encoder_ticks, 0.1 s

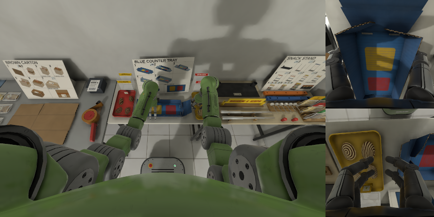R joints 8 -8 61 41 38 -115 -59, 515 -256 75, 0 0 -100, 1 100 0, 25, tips 18 -21 147, 18 21 147, -18 21 147, -18 -21 147. L joints -16 14 16 65 39 -116 -126, 525 71 28, 0 0 -100, 100 -1 0, 126, tips 18 80 144, 18 -86 140, -18 -86 140, -18 82 143. Torso joints 776. Base. Head 0 62. Camera 94 -1 824, 47 0 -88, 0 -100 0
2134,1958,2739,2514,2480,742,1376,25,18,-21,147,18,21,147,-18,21,147,-18,-21,147,1870,2205,2232,2782,2490,729,614,126,18,80,144,18,-86,140,-18,-86,140,-18,82,143,776,0,0,2048,2049,2751

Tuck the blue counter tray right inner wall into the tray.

2133,1959,2740,2513,2480,740,1378,25,18,-20,146,18,21,147,-18,21,147,-18,-21,147,1870,2207,2224,2777,2481,744,607,126,18,72,147,18,-71,148,-18,-71,148,-18,72,148,775,0,0,2048,2049,2751
